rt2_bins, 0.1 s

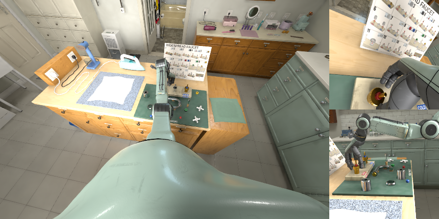R 801 -159 77, -12 15 -98, 61 -76 -20, 49, tips 12 21 148, 30 89 150, 8 89 150, -14 49 80. Camera 98 -14 762, 55 -10 -83, -18 -98 0

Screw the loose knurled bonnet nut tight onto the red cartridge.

0 129 129 128 128 128 128 145 129 128 128 128 128 128 128 128 128 128 128 128
